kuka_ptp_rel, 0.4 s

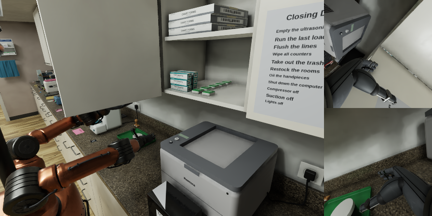R joints 9 80 39 76 -1 -33 17, 698 114 133, 42 85 -33, 90 -45 0, 81, tips 12 -11 103, 18 89 104, 3 90 106, -11 90 102. L joints 27 77 94 126 -5 -56 91, 459 -89 538, 36 -28 89, -66 60 46, 81, tips 13 10 103, 17 -89 104, 4 -90 105, -7 -88 103. Torso joints 226. Camera 92 -804 717, 60 73 -33, 76 -65 -4

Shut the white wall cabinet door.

R: PTP_REL {A1 -0.11, A2 0.01, A3 -0.06, A4 -0.07, A5 0.12, A6 -0.02, A7 -0.06}
L: PTP_REL {A1 -6.89, A2 1.45, A3 -1.46, A4 -6.04, A5 1.37, A6 1.67, A7 0.74}
L: SET_ring({ring_x 0.1, ring_y -1.2, ring_z -0.8})
